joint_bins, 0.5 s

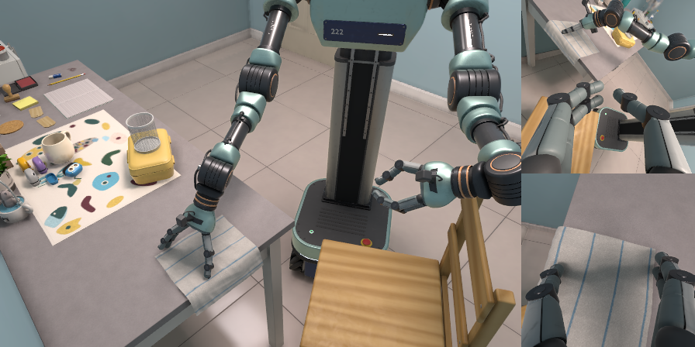R joints 48 3 32 -15 -47 111, 758 -326 22, 53 -24 -81, -29 -95 9, 126, tips 0 -74 146, 12 74 147, -12 74 147. L joints 59 7 38 65 -111 35, 624 115 246, -22 -84 -49, -83 -11 55, 13, tips 0 16 146, 12 -14 146, -12 -14 146. Torso joints 695. Camera 1264 85 814, -71 -27 -65, -31 95 -5

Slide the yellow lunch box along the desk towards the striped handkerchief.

130 128 124 127 129 129 255 128 127 128 128 128 128 128 128 128 128 128 128 128 128 128 26 128 128 128 128 128 128 128 128 128 128
